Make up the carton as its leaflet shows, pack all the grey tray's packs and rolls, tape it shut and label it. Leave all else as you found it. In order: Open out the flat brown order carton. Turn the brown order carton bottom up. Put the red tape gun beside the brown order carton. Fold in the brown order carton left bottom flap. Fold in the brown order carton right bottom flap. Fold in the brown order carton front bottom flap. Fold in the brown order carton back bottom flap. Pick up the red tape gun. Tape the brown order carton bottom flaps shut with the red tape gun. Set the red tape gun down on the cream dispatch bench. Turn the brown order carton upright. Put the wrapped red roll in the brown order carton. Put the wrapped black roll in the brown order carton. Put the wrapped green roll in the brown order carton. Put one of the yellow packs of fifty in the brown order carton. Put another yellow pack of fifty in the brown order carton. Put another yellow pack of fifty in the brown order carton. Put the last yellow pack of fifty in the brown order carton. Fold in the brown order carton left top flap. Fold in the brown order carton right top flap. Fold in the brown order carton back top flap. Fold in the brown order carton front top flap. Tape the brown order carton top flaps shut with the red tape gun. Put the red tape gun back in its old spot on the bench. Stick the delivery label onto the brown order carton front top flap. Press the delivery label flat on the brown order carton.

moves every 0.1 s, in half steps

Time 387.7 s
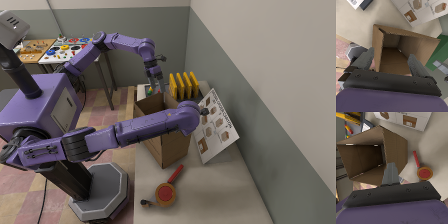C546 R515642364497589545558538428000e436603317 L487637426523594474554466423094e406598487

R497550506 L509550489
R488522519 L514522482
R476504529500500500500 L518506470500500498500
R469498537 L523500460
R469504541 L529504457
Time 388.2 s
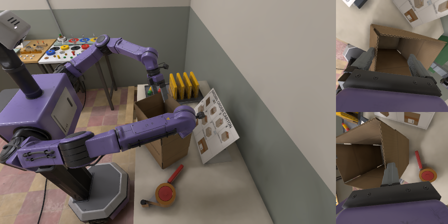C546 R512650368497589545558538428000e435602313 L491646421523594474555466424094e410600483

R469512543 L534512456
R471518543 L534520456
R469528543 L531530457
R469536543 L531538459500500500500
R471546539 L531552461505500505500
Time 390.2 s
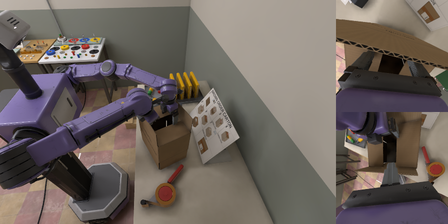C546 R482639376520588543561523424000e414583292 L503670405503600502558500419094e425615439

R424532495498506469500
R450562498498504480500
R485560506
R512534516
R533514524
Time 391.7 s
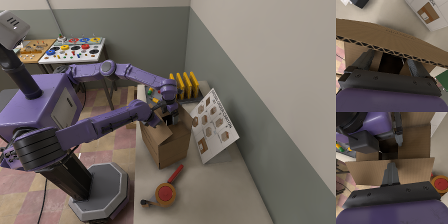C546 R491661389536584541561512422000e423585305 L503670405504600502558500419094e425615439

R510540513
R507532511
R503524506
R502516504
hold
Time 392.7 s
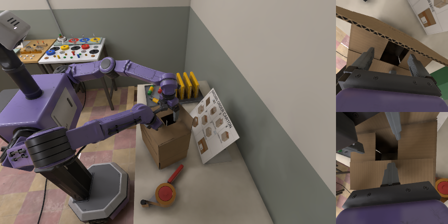C546 R492667390536584541561513422000e425588307 L502664405503600499569497428094e425612441

R500506502 L486384518475432503466
L489398521475432505500
L495418524475432505500
L503442529477432505500
L508464533477432505500
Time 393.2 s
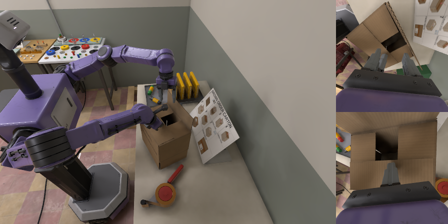C546 R492667390536584541561512422000e426588307 L500641411506598480598490482060e421602453

L514480538477432505500
L516492538475432503500
L516502538475432503500
L514514534477432503500
L513538524477432505500
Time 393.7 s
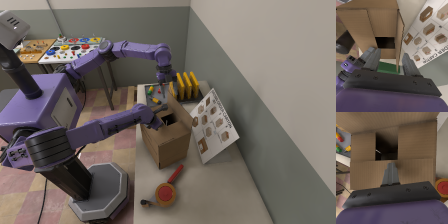C546 R492667390536584541561512422000e425588307 L504641419518593469593494537060e418602468

L509556511477436503500
L496548498484456502500
L481528488
L470512478
L465512474
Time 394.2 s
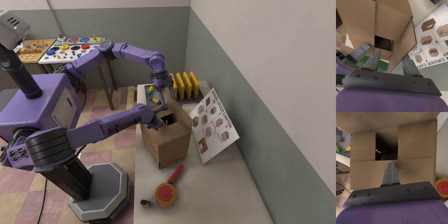C546 R492667390536584541561512422000e425588307 L501649417526590466581499559060e415605479

L463518473
L463528471
L465538472
L467546474
L469546476
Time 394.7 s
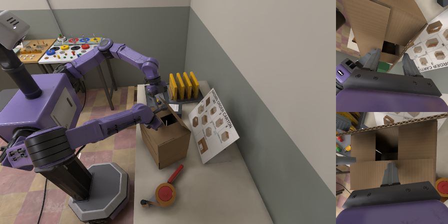C546 R492667390535584541561512422000e425588307 L493654411527590466581498559060e413605482

L471546476
L474548479
L478550481
L484550486e502508502
L489546489e504508498
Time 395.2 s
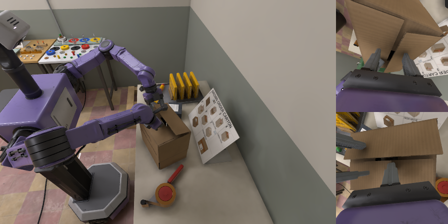C546 R492667390535584541561512422000e425588307 L487664408527590466581498559061e413608484

L495536493e504508498
L496528498e504512500
hold
hold
hold
R497490494
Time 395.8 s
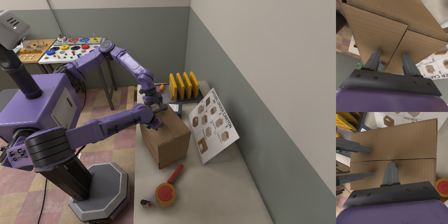C546 R492667390535584541561513422000e425588307 L487667407526590466581499559060e413609484

R496474481500500500540
R510458449500500502540 L502506500
R526454415498500504540
R540466388491496509520e483514442
R545486379482492514500
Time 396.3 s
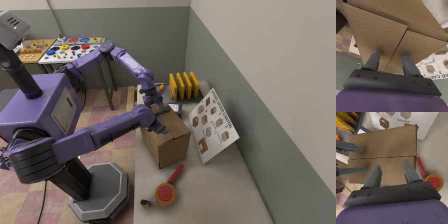C546 R495659377533585540561512422060e422588296 L487667407526590466581499559060e413609484

R545504377476490517500
R543516376474490519500
R538542386471488521500
R532570401471488521500
R523600428471488521500
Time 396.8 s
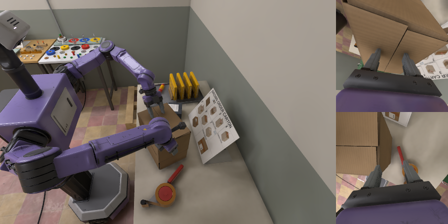C546 R504665350517596524567507426060e425594295 L486667407526590466581499559060e413609484

R514618451471490521500
R506628466472490519500
R503632474474490519500e547556560
R500632480474488519500
R500630484474490519500
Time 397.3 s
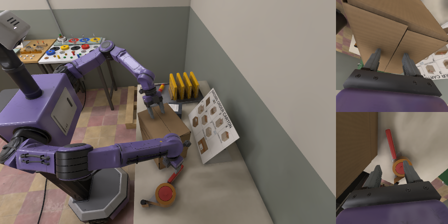C546 R506694341500600503572502431060e436606307 L486667407526590466581499559060e413609484

R497630488472490519500
R499622490474490517500
R499584494482492512500
R500540498
hold
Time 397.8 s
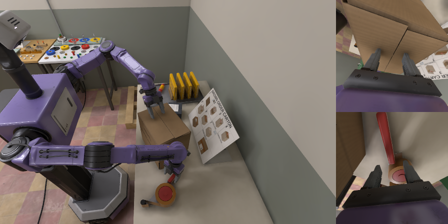C546 R505716339488598487577501436060e441624321 L487667407525590466581500559060e413609484

hold
hold
R502532502500498498500
R502564504
R502582504
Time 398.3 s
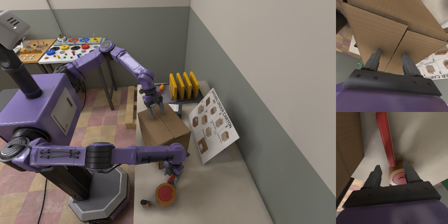C546 R505721339489599487577500436060e442628321 L487667407526590466581499559060e413609484

R504574502
R502560500
R500544500
R502528500
R502516500
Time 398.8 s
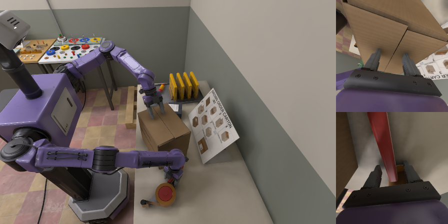C546 R505734340489599487577500437060e441639325 L487667407526590466581499559060e413609484

hold
hold
hold
R502502500500500500460
R502502500500500500460
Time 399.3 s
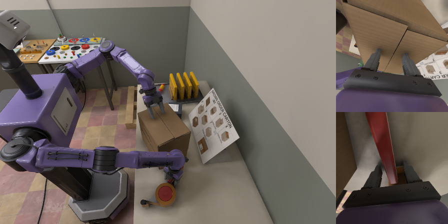C546 R505735340490599487577500437043e441640326 L487667407526590466581499559060e413609484

R500502500500500500460
R500500500500500500472
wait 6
R502500498
hold
hold
R502500500
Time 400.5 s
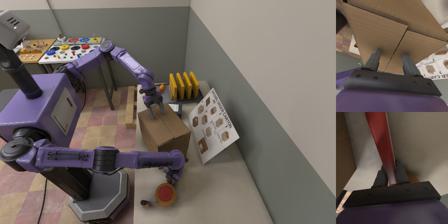C546 R505735340490599487577500436026e441640325 L487667407526590466581499559060e413609484

hold
hold
R502490500
R500480502
R500470500
R498464500498498502500
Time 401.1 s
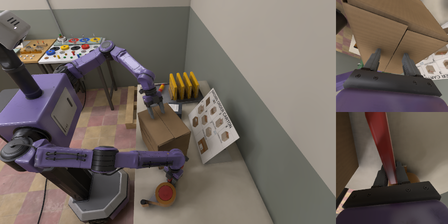C546 R505732340490599487577500437026e441637324 L487667407525590466581500559060e413609484

R500452500
R500442500
R500436500
R502434500500502498500e499442490
R512430501514504484500
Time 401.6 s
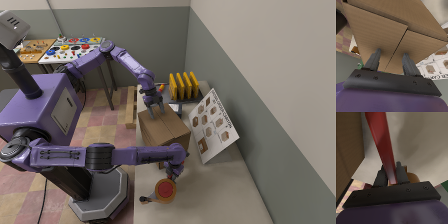C546 R506719340491599488577499437026e442626320 L487667407525590466581500559060e413609484

R524426503528506465500
R529422508540506452500
R531416510544508449500
R531410510545508447500
R533404508545510447500
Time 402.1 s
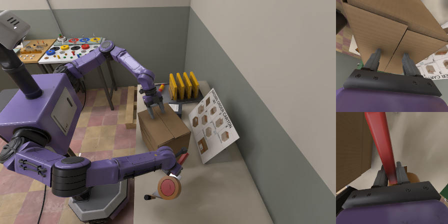C546 R513700342530593520572492431026e433610297 L487667407525590466581500559060e413609484

R533400508545512447500
R535396506542514449500e449474435
R534398504540514452500e457470457
R530404504535514458500
R520422504528510469500
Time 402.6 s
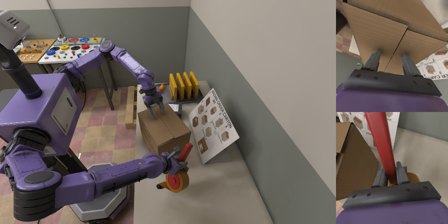C546 R520678343565564541560491420026e422603283 L487667407525590466581499559060e413609484

R515438506523506479500e492422553
R516444500518508484500
R521436496518510482500
R527410495525512479500
R531386496533514476500
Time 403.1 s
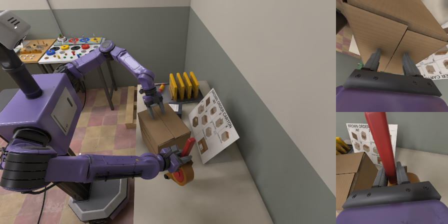C546 R524661343577544547553498415026e420589292 L487667407526590465581500559060e413609484

R533368494539512479500
R533362496540510483500
R534362498540506487500
R530370500537502490500
R521410496525500493500
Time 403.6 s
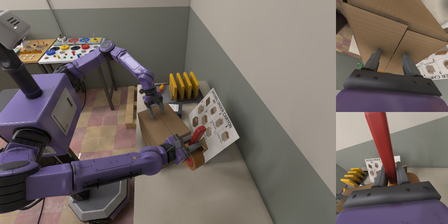C546 R532631343583520552549519415026e414590283 L487667407525590466581500559060e413609484

hold
hold
R502498500
hold
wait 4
R499502506
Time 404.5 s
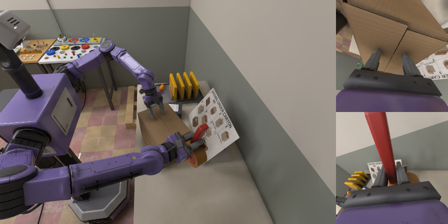C546 R532628342583517552549521415026e414592281 L487667407525590466581500559060e413609484

R500506516500498500500
R498512530502494502500e512518497
R499518540502492504500e518538488
R499520542502490504500e521554480
R497518540502490502500e519564476
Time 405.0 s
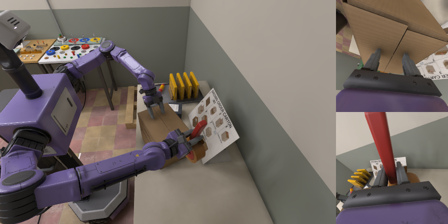C546 R532632350580519557553522418026e417597280 L487667407525590466581500559060e413609484

R499512528504492500500e517572474
R503504508e509576473
R508498487502500498500e503574472
R512494465500504496500e496570469
R512494451500506496500e489562471
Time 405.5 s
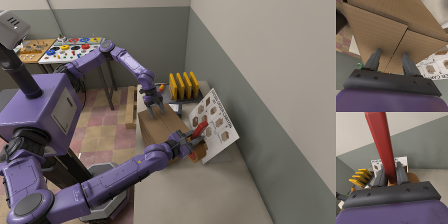C546 R534633349580517558554523419026e419614274 L487667407525590466581500559060e413609484

R513492439498510496500e487554474
R511492439498510498500e487546478
R510494447498508498500e484530482
R507496463498506498500e489518489
Re497510496
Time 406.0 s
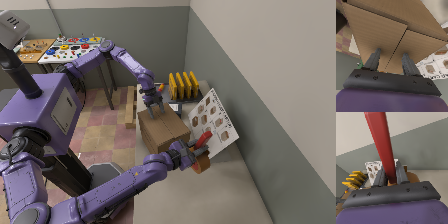C546 R536632337583517552549521415026e416623269 L487667407525590466581499559060e413609484

R501496494
hold
hold
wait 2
R489512521
R477526542500500502500 L502510500
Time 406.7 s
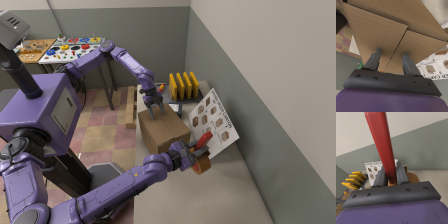C546 R535632337584517552549520415026e416624269 L487667407525590466581499559060e413609484

R469532557
R467528558
R467522558 L502510500
R469512553
R475504543
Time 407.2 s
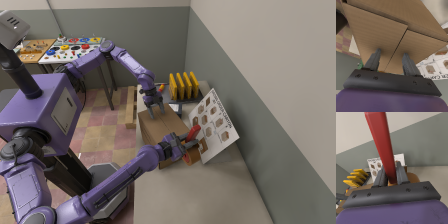C546 R529638349584518552548521415026e416631269 L487667407525590466581500559060e413609484

R482498534
R487494527
R492480517
R495466511
R497454508
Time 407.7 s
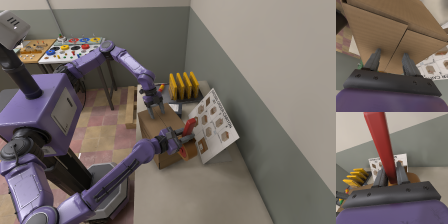C546 R525636355584518551548518414026e417631270 L487668407525591466581500559060e413609484

R497452508e504488502
R497454510506498501500e502490502
R497458512504498500500
R494462515502498500500
R489464521496498498500
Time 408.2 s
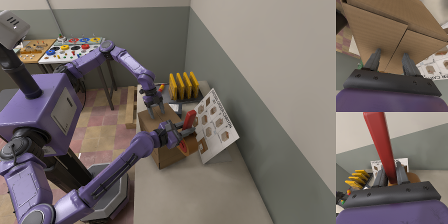C546 R525626356584518551549516414026e418627271 L487668407525591466581500559060e413609484

R484470530491500495500
R479476540485500490500
R471484553476500485500
R466488562470498482500
R463492570468498482500
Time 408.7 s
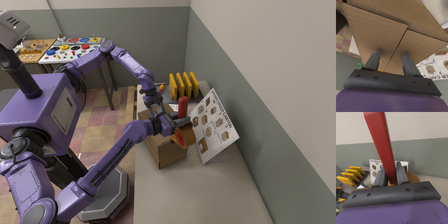C546 R519621365586517548549495413026e421624274 L487668407525590466581500559060e413609484

R461496572468498482500
R461504574468498482500
R459512576468498482500
R459518576468498482500
R459522576470498484500
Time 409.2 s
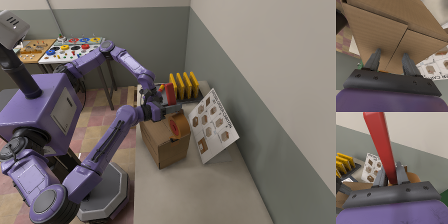C546 R510621380589515543545461420027e426619281 L487668407525590466581500559060e413609484

R461522574475498487500
R463520570481498492500
R469516559488500497500e525492547
R474514551492500499500
R476512549496500500500
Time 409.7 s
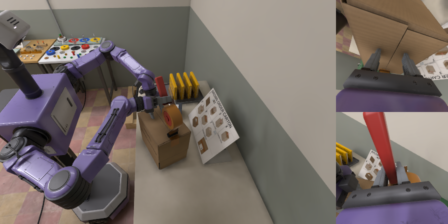C546 R502623395590514541541445427027e432615292 L487668407525590465581500559060e413609484

R476510547
R474510549498500500500
R477510544
hold
R497508510
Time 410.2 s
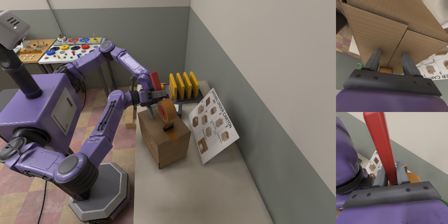C546 R496624405591513540540442429027e435612300 L487668407525590465581500559060e413609484

hold
hold
R501508506 L510494513478506497460
R497508512 L523480529456510495460
R496510518 L534474550440514493460
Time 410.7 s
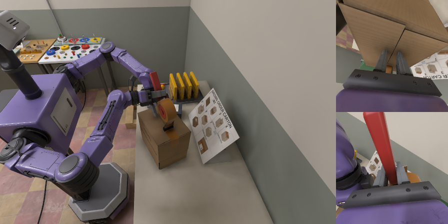C546 R496624406591513540540442429027e435612301 L488666408525585454583506556020e411613489

R494510519500500502500 L539480563436514492480
R494510517 L540490571435514490500
R494508513 L541498574437514490500
R495508511 L540506571441512491500
R495508511 L535512563449510492500
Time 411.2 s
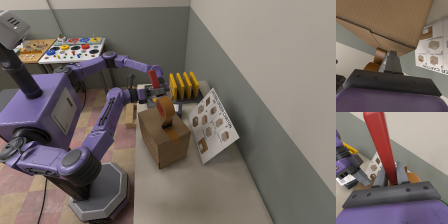C546 R494624410591513540540440430027e436611304 L497663423522551417589524539000e406633498

R494508513 L523522543466506494500
R494508515 L512528520
R492508513 L504522502494502499500
R492508515502500504500 L500518498
R486512529498500502500
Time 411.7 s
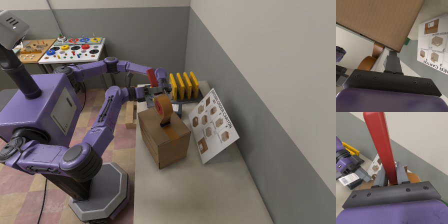C546 R491624413591513540540440430027e437610308 L499666429521536409591527531000e406640497

R482516546494500499500
R473520559492500497500
R470520561492500497500
R471520559492500497500
R473520559492500499500
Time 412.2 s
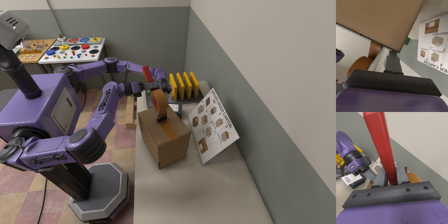C546 R484627425591512539537433435027e438606321 L499666429521535409591527531000e406640497

R473522559492500499500
R473520559494500499500
R473520559494500499500e494502568
R473520559494500499500e492504568
R471522559492500497500e490506567
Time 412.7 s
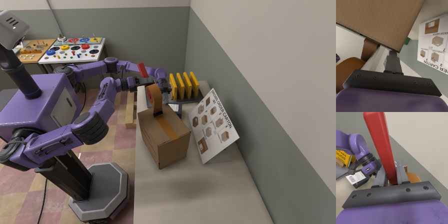C546 R477629438592511538533426441027e436604337 L499666429521535409591527531000e406640497

R471520559494500497500e486504567
R471520559494500499500
R473518559494500499500
R473518559494500499500
R473518559494500499500
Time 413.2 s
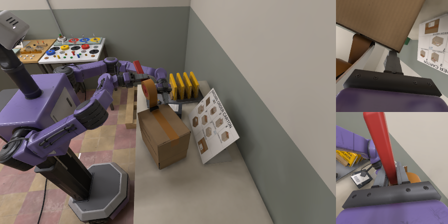C546 R469632452592510537529420448027e431604352 L499666429521535409591527531000e406640497

R473518555496500500500
R476516549498500500500
R486518533
R499518512
R509510493
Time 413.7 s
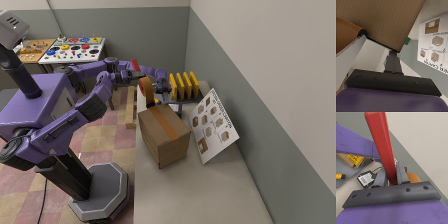C546 R464636461592510537529419449026e427607362 L499666429521535409591527531000e406640497

R514506482
R514510484496500498500
R509522489
R509532493 L502518500
R509538495492500497500
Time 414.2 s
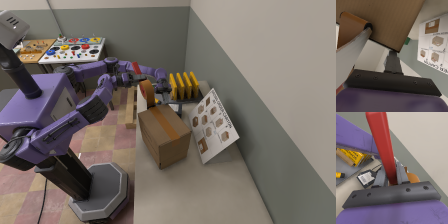C546 R465640459592510537529419449026e429608360 L499666429521535409591527531000e406640497

R506540497
R509538495496500500500
R514516482505500505500
R522490468517500510500
R529472457526500515500
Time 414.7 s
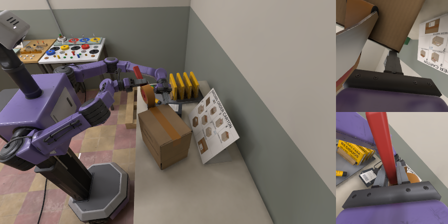C546 R467645457592511538533424444026e431610358 L499666429521535409591527531000e406640497

R529468457528502516500
R524468465526502515500
R514468484523500513500
R494464519515500508500
R474456551
